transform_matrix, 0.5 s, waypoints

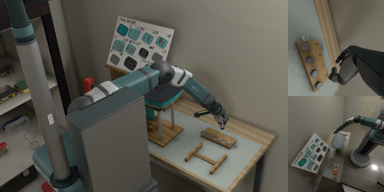R -22 -710 77, -42 -10 -90, 45 -89 -11, 9, tips 17 30 107, 17 64 108, 6 44 74. Base. Camera -866 448 1194, 66 -52 -54, -65 -76 -7
matrix: 0.789 0.451 -0.417 -0.022 0.454 -0.885 -0.099 -0.710 -0.413 -0.111 -0.904 0.077; gripper: 0.009; thumb: 0.017 0.030 0.107; index: 0.017 0.064 0.108; middle: 0.006 0.044 0.074
base: 0.000 0.000 0.000

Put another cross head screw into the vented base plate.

matrix: 0.790 0.448 -0.419 -0.026 0.449 -0.888 -0.102 -0.712 -0.418 -0.107 -0.902 0.025
